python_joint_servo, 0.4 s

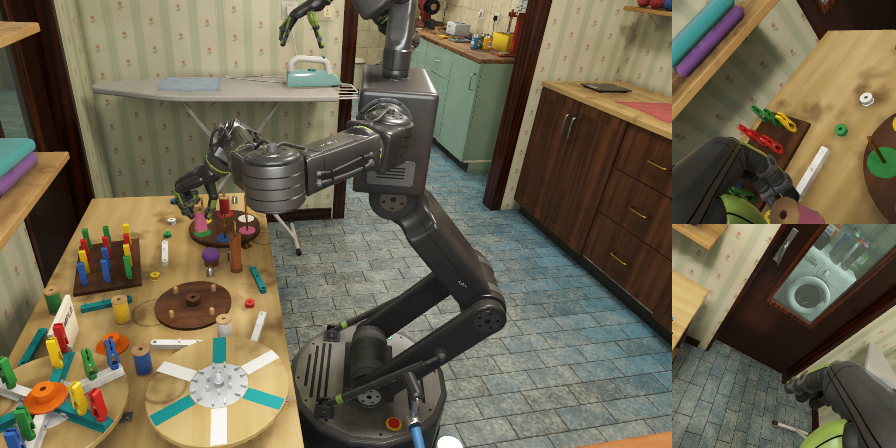R joints 46 111 2 115 114 -92 24, 286 -400 1206, 0 0 -100, 100 0 0, 96, tips 15 -12 123, 21 106 124, 4 106 125, -13 107 122, -28 104 102. L joints 95 60 -100 129 53 -69 72, 443 192 913, 0 0 -100, -99 11 0, 21, tips 15 -28 124, 23 -64 125, 6 -63 125, -10 -42 56, -22 -41 51. Torso joints 372. Base. Camera 99 1139 1437, 3 -87 -49, -100 -6 5
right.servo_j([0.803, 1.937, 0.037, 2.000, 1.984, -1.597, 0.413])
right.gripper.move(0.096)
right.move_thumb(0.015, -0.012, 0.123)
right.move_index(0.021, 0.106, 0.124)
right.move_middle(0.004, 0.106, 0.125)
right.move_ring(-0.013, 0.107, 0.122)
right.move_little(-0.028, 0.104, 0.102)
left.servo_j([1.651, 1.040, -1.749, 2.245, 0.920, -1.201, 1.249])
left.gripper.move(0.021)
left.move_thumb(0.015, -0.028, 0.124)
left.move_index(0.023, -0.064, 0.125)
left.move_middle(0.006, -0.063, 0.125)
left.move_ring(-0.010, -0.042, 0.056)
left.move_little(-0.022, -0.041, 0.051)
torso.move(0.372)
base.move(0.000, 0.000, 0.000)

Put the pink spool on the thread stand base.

right.servo_j([0.790, 1.943, 0.050, 1.992, 1.991, -1.597, 0.410])
left.servo_j([1.717, 0.794, -1.719, 2.360, 0.963, -1.416, 1.536])
left.gripper.move(0.006)
left.move_thumb(0.016, -0.038, 0.122)
left.move_index(0.022, -0.059, 0.124)
left.move_middle(0.006, -0.058, 0.123)
left.move_ring(-0.010, -0.043, 0.056)
left.move_little(-0.021, -0.041, 0.052)
torso.move(0.369)
